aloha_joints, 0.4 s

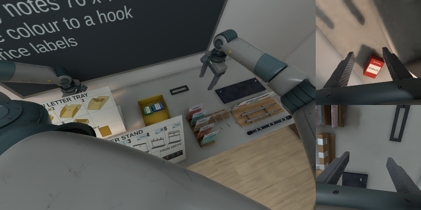R joints 71 13 -80 72 -110 90 -74, 686 -37 180, 0 -1 -100, 75 66 -1, 90. L joints 63 89 -110 106 -114 51 -39, 322 635 57, -4 12 -99, -93 -37 -1, 67. Torso joints 892. Base. Head 23 60. Camera 117 29 780, 46 19 -87, 38 -92 0
[1.095, 1.545, -1.913, 1.842, -1.994, 0.887, -0.679, 0.53, 1.239, 0.224, -1.392, 1.248, -1.914, 1.565, -1.292, 0.70, 0.892, 0.000, 0.000, 0.000, 0.394, 1.047]

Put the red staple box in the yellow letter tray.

[1.054, 1.622, -1.927, 1.776, -1.907, 0.767, -0.935, 0.53, 1.239, 0.223, -1.393, 1.245, -1.914, 1.564, -1.295, 0.70, 0.892, 0.000, 0.000, 0.000, 0.392, 1.047]
